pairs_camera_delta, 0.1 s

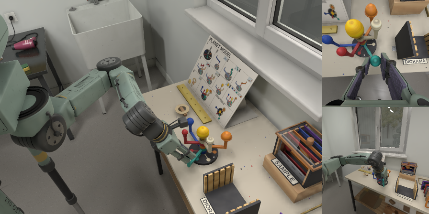R 82 151 869, 57 50 65, 29 62 -73, 28. Base. Camera 801, -11 -74 -66

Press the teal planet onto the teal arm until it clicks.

position x=+1 y=+3 z=+3 rotation rx=+0.1 ry=-0.1 rz=+0.0 grip=-9 | base forward=+0 left=+0 turn_left=+0.0
